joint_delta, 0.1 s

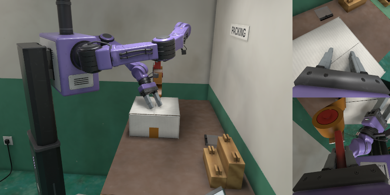R joints 98 31 93 71 100 112 42, 524 -61 370, -37 56 -74, -62 -75 -25, 26. L joints 93 6 66 92 83 31 -6, 427 -189 148, 6 -64 -76, -100 -10 0, 50. Torso joints 821. Base. Camera -286 -1157 601, 53 78 -32, 83 -56 1

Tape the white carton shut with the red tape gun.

R472578534591495480509490 L500500497501496500505501
